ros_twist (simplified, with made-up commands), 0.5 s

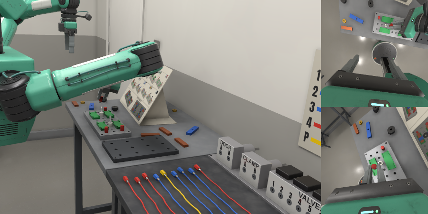R 522 112 123, 1 59 -81, 87 -40 -28, 15. L 413 219 335, -1 0 -100, -19 -98 0, 92. Base. Camera -164 -1265 549, 57 77 -29, 81 -58 6

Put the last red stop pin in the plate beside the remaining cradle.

right_twist: {linear: {x: -0.028, y: 0.145, z: -0.076}, angular: {x: -0.07, y: -0.51, z: 0.40}}
right_gripper: {position: 0.007}
left_twist: {linear: {x: 0.000, y: 0.002, z: 0.000}, angular: {x: 0.00, y: 0.00, z: 0.00}}
left_gripper: {position: 0.092}
cmd_vel: {linear: {x: 0.000, y: 0.000}, angular: {z: 0.000}}
